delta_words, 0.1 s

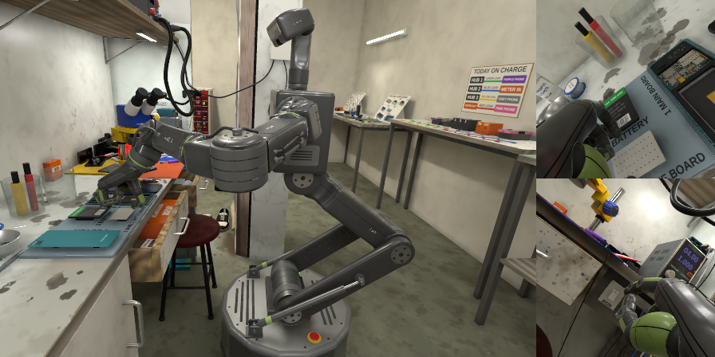R -193 434 1417, -70 70 -9, -70 -71 -9, 0, tips 33 78 95, 29 110 121, 6 40 64, -10 38 59, -22 38 54. L -355 320 689, 0 100 0, 100 0 9, 29, tips 16 -16 107, 16 -78 108, 6 -44 74, -10 -40 66, -22 -39 59. Base. Camera 1071, 2 30 95, 100 -5 0

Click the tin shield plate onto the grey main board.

R right 0 tipaway 0t500499500i500500500m500500501r500500500l500500500 L right 0 tipaway 0 open 1t500500500i500500500m500500499r500500500l500500500
